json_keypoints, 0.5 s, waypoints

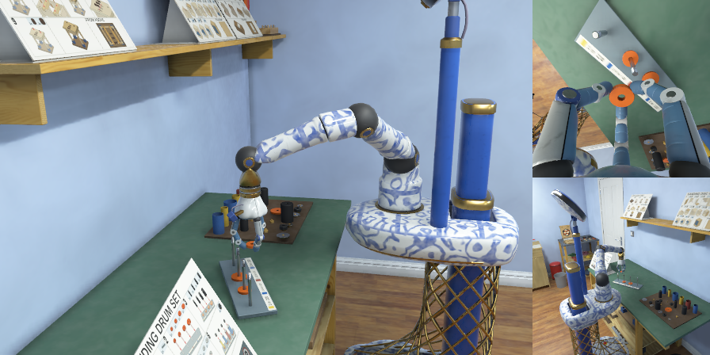R 459 391 165, 0 -1 -100, 67 -74 1, 29, tips 0 -22 146, 20 11 146, -19 12 146. Base. Camera 43 1728 772, 26 -93 -28, -97 -26 -3
{"arm": {"points": [459.3, 392.2, 285.4, 442.9, 408.9, 165.2, 475.9, 372.7, 165.6], "thumb": [0.0, -22.3, 146.1], "index": [20.0, 10.8, 145.9], "middle": [-19.2, 11.6, 145.8]}, "base": [0.0, 0.0, 0.000]}

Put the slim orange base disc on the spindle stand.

{"arm": {"points": [447.5, 467.9, 263.8, 436.3, 480.0, 143.8, 459.2, 455.0, 143.9], "thumb": [0.0, -12.9, 142.1], "index": [8.0, 3.8, 139.9], "middle": [-8.8, 4.6, 140.8]}}
